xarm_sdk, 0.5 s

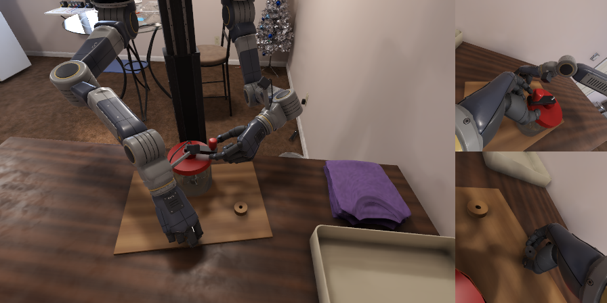R 707 -122 23, 0 0 -100, 94 34 0, 27, tips 15 25 124, 24 67 125, 6 67 125, -10 40 66, -21 39 60. L 567 -13 152, -30 -86 -41, -94 33 0, 25, tips 14 -19 124, 15 -74 125, 6 -44 74, -10 -40 66, -21 -39 60. Base. Camera 1004 -111 556, -70 21 -68, 29 96 0
right.set_servo_cartesian([706.8, -121.6, 23.4, 179.9, 0.0, 110.1])
right.set_gripper_position(239)
right.move_thumb(15.3, 24.8, 124.4)
right.move_index(24.2, 66.8, 125.4)
right.move_middle(5.8, 66.7, 125.3)
right.move_ring(-10.0, 40.4, 65.8)
right.move_little(-21.5, 39.4, 59.7)
left.set_servo_cartesian([566.9, -13.3, 151.7, -179.6, -66.1, -109.9])
left.set_gripper_position(223)
left.move_thumb(14.4, -18.8, 124.0)
left.move_index(15.1, -74.2, 125.1)
left.move_middle(6.1, -43.7, 74.3)
left.move_ring(-9.8, -40.0, 66.2)
left.move_little(-21.4, -39.3, 59.8)
base.move(0.0, 0.0, 0.0)

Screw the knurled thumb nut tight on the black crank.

right.set_servo_cartesian([706.2, -122.0, 30.2, 180.0, 0.0, 110.1])
right.set_gripper_position(66)
right.move_thumb(16.7, 44.4, 119.1)
right.move_index(22.3, 57.0, 123.2)
right.move_middle(5.8, 57.1, 122.0)
right.move_ring(-10.0, 40.4, 62.8)
right.move_little(-21.0, 39.4, 56.6)
left.set_servo_cartesian([564.9, -19.5, 148.7, -179.7, -66.0, -109.3])
left.set_gripper_position(219)
left.move_thumb(14.7, -18.8, 123.7)
left.move_index(15.0, -74.4, 125.1)
left.move_middle(6.3, -43.8, 73.9)
left.move_ring(-9.8, -40.0, 66.3)
left.move_little(-21.2, -39.3, 59.9)
base.move(-0.1, 0.2, 0.0)
